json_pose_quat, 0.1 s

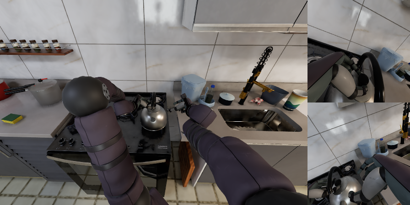R 479 387 238, -12 80 -59, 99 15 0, 35, tips 15 6 140, 15 78 141, 7 35 80, -9 32 70, -22 32 63. L 472 545 157, 75 -40 -53, -47 -89 0, 17, tips 15 -15 140, 15 -57 140, 7 -37 66, -9 -36 57, -23 -36 52. Camera 31 66 678, 55 58 -61, 73 -69 0
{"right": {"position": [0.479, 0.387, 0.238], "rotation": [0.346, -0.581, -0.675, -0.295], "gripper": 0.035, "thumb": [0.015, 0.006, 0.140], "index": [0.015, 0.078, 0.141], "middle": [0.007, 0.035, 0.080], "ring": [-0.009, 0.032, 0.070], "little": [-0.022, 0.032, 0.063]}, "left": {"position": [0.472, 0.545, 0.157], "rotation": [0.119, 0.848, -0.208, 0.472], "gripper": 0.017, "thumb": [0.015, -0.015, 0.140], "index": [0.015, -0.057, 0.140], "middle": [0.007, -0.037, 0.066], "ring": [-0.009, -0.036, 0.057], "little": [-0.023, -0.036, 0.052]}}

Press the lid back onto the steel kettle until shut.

{"right": {"position": [0.478, 0.387, 0.238], "gripper": 0.036, "thumb": [0.014, 0.006, 0.140], "middle": [0.007, 0.035, 0.079], "little": [-0.022, 0.031, 0.062]}, "left": {"position": [0.471, 0.545, 0.149], "gripper": 0.001, "thumb": [0.015, -0.025, 0.138], "index": [0.016, -0.048, 0.136], "middle": [0.007, -0.037, 0.065]}}
